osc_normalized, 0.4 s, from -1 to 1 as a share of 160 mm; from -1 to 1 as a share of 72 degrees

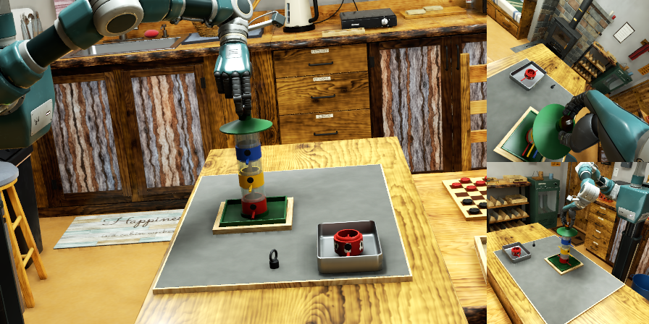R 582 -18 269, 0 1 -100, 5 -100 -1, 29, tips 13 25 124, 23 69 125, 5 68 125, -9 40 58, -22 40 53. Base. Camera 790 -1611 644, -13 95 -30, 99 11 -10

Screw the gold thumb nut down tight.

[-0.005, -0.002, 0.004, 0.002, 0.000, 0.662, 0.33, 0.004, -0.011, 0.002, 0.000, 0.000, 0.000, 0.000, 0.007, 0.000, 0.001, -0.006, 0.023, -0.002, 0.001, 0.015, 0.000, 0.000, 0.000]
